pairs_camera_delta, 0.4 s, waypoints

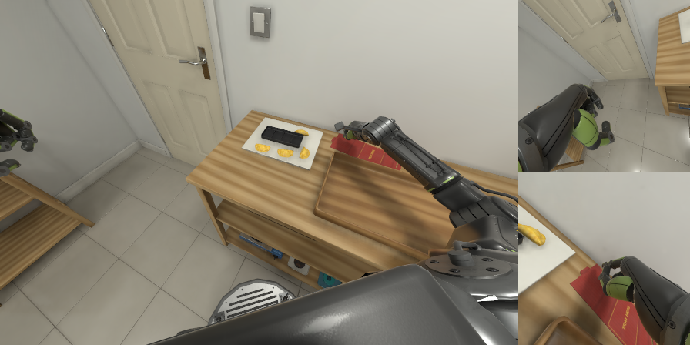R 369 -127 717, 5 44 89, 27 -87 41, 0, tips 33 78 94, 28 107 124, 5 40 64, -10 38 59, -22 37 54. L -412 -22 305, -1 64 77, 24 75 -62, 15, tips 17 -26 107, 18 -68 108, 6 -43 74, -10 -40 66, -22 -39 60. Base. Head -14 50. Camera 510, 0 -64 -77

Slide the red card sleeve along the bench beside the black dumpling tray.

R: position x=+11 y=+6 z=+36 rotation rx=+0.5 ry=+0.7 rz=-0.1 thumb thumb_x=+0 thumb_y=+0 thumb_z=+0 index index_x=+0 index_y=+4 index_z=-2 middle middle_x=+0 middle_y=+0 middle_z=+0 ring ring_x=+0 ring_y=+0 ring_z=+0 little little_x=+0 little_y=+0 little_z=+0 | L: position x=+0 y=+0 z=+0 grip=-1 thumb thumb_x=+0 thumb_y=+0 thumb_z=+0 index index_x=+0 index_y=+0 index_z=+0 middle middle_x=+0 middle_y=+0 middle_z=+0 ring ring_x=+0 ring_y=+0 ring_z=+0 little little_x=+0 little_y=+0 little_z=+0 | base forward=+0 left=+0 turn_left=+0.0 | head pan=+0.1 tilt=+0.0
